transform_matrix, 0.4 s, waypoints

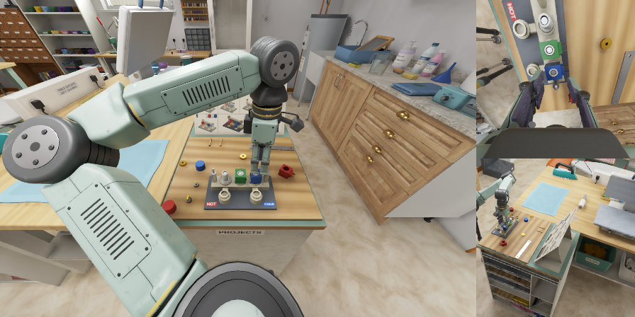R 560 -62 123, 0 0 -100, 99 -16 0, 44. Base. Head 0 43. Camera 238 0 435, 73 0 -68, 0 -100 0
matrix: 0.163 0.987 -0.001 0.560 0.987 -0.163 -0.001 -0.062 -0.001 -0.001 -1.000 0.123; gripper: 0.044
base: 0.000 0.000 0.000
head: -0.002 0.750

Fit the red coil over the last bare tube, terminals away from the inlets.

matrix: 0.786 0.619 -0.003 0.578 0.619 -0.786 -0.001 -0.099 -0.003 -0.001 -1.000 0.141; gripper: 0.051
head: -0.003 0.750
